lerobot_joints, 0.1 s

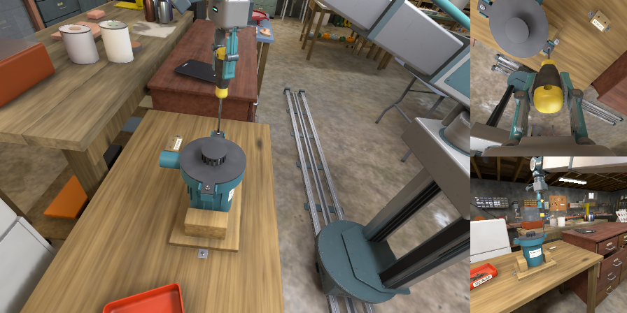R joints -5 109 170 170 0 -109 152, 803 67 403, 0 0 -100, 55 -83 0, 34. Torso joints 674. Base. Camera 777 561 607, -4 -73 -69, -99 -5 11
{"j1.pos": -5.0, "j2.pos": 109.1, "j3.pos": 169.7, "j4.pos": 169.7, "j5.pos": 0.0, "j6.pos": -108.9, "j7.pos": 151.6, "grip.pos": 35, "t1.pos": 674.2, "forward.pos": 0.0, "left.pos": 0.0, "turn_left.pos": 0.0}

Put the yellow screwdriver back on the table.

{"j1.pos": -5.1, "j2.pos": 109.9, "j3.pos": 170.7, "j4.pos": 170.7, "j5.pos": 0.0, "j6.pos": -109.5, "j7.pos": 150.7, "grip.pos": 0, "t1.pos": 674.3, "forward.pos": 0.0, "left.pos": 0.0, "turn_left.pos": 0.0}
